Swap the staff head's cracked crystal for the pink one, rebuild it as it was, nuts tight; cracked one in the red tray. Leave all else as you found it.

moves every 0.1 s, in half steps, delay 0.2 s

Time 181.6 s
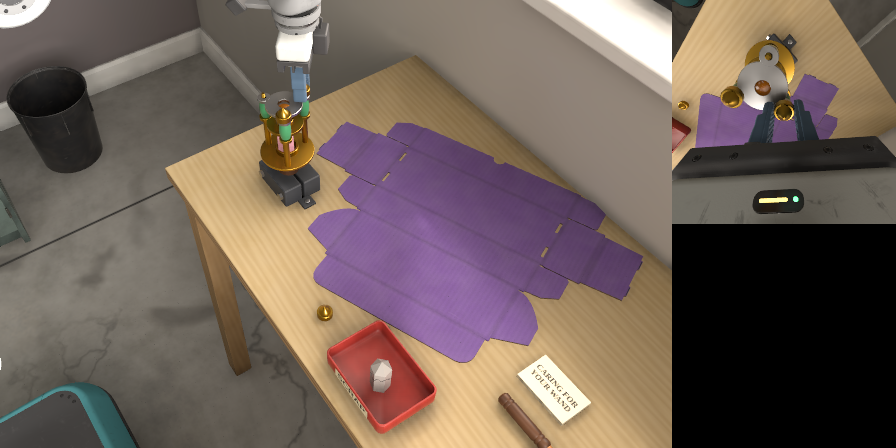C552 R485687462500600500531500595024e413600411

R499502496501620501500
R499502496501620501500
R499502496501620501500
R499502496501620501500
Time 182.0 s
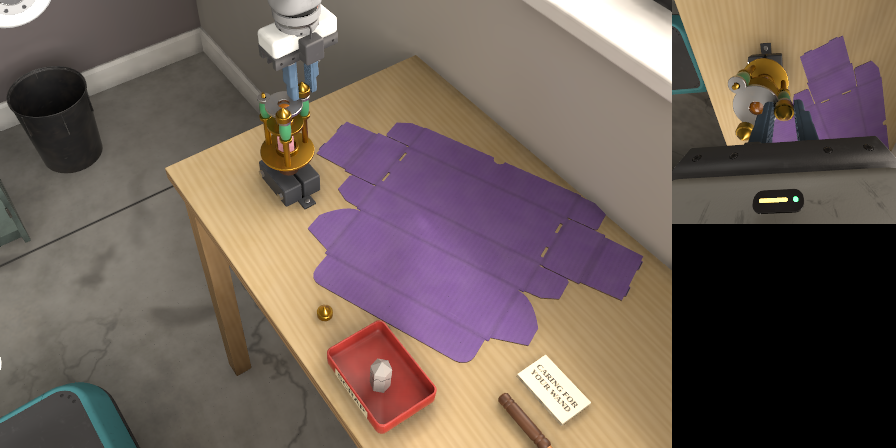C552 R485687462500600500587500550024e413600411

R499502496500620503500
R497502494500620503500
R497502494500620503500
R496502496500620503500
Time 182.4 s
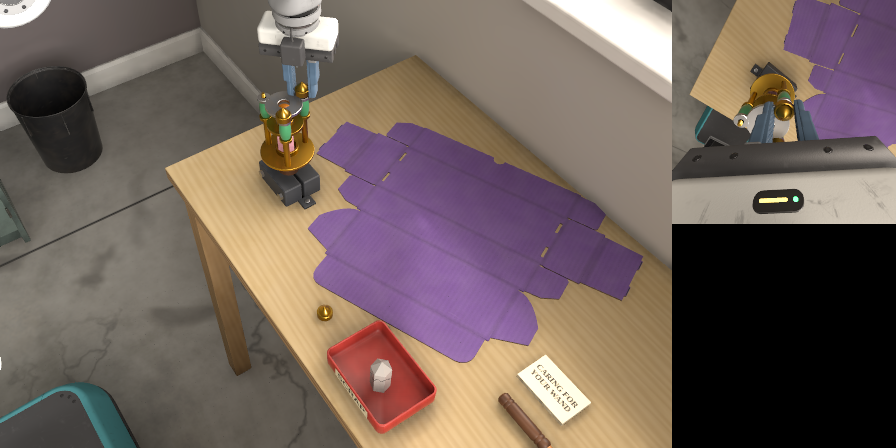C552 R486687462501600500595500469024e413600411

R496502496500620503500
R496502496501620501500
R496502496503620503500
R496502496503620503500
